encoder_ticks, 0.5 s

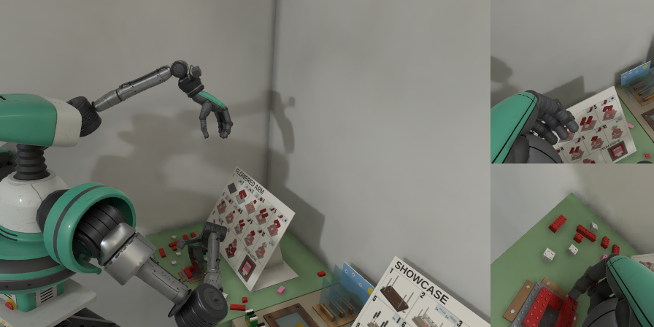R joints 24 49 -33 107 70 -60 -32, 450 -159 32, 1 3 -100, 47 88 3, 28, tips 15 16 124, 15 74 125, 6 45 63, -10 42 56, -22 42 51. L joints 125 -11 -81 36 111 -79 26, 509 -197 500, -27 -22 -94, -82 57 10, 45, tips 15 -17 124, 21 -77 125, 4 -77 125, -13 -77 122, -28 -80 109. Torso joints 267. Base. Camera -427 -862 878, 79 47 -38, 52 -85 3
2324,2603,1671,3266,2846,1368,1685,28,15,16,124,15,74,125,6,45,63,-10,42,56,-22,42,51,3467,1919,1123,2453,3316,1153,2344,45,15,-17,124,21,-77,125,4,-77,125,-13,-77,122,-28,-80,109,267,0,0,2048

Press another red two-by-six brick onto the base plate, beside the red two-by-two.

2319,2596,1663,3255,2831,1377,1686,13,16,28,122,16,63,123,6,45,63,-10,42,56,-22,42,51,3467,1919,1123,2453,3316,1153,2344,45,15,-17,124,21,-78,125,4,-77,125,-13,-77,122,-28,-79,109,267,0,0,2048
